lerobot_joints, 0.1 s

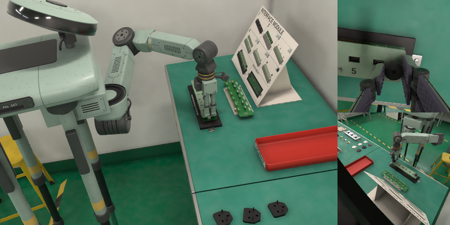R joints -74 110 74 124 65 91 -53, 594 50 74, 0 0 -100, 1 -100 0, 25. Torso joints 568. Base. Camera 253 -1074 939, 13 79 -59, 96 -24 -11
{"j1.pos": -74.4, "j2.pos": 109.5, "j3.pos": 74.4, "j4.pos": 123.7, "j5.pos": 65.3, "j6.pos": 91.5, "j7.pos": -52.7, "grip.pos": 21, "t1.pos": 568.4, "forward.pos": 0.0, "left.pos": 0.0, "turn_left.pos": 0.0}

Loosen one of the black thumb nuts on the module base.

{"j1.pos": -74.7, "j2.pos": 109.8, "j3.pos": 74.6, "j4.pos": 123.8, "j5.pos": 65.1, "j6.pos": 91.1, "j7.pos": -82.9, "grip.pos": 13, "t1.pos": 569.0, "forward.pos": 0.1, "left.pos": 0.1, "turn_left.pos": 0.0}
